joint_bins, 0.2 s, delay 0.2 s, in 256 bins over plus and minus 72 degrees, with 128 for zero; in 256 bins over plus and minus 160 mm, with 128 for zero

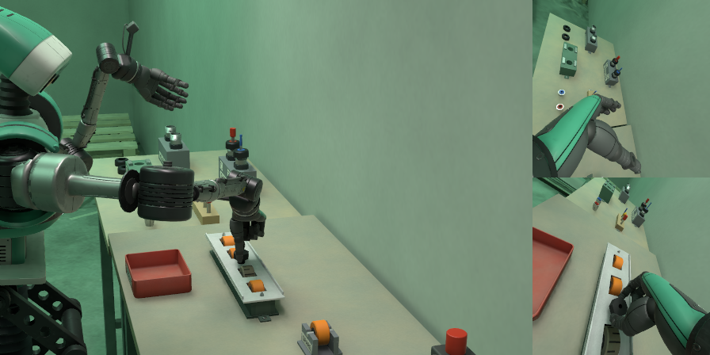R joints 97 37 -105 94 104 -41 -23, 502 -24 71, 0 -1 -100, 31 95 -1, 16, tips 17 25 124, 15 68 125, 6 45 63, -10 42 56, -22 41 51. L joints 32 47 17 140 35 -114 132, 443 361 376, 90 -29 -34, -12 -89 43, 96, tips 15 12 123, 21 -106 124, 4 -106 125, -13 -107 122, -28 -104 102. Torso joints 285. Base. Camera 89 -1733 796, 25 92 -30, 96 -26 1

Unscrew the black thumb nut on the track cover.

124 114 135 105 137 99 86 3 127 128 128 128 128 128 128 128 128 128 128 128 128 128 128 128 128 128 128 128 128 128 255 128 128 128 128 128 128 128 128 128 128 128 128 128 128 128 128 128 128 128
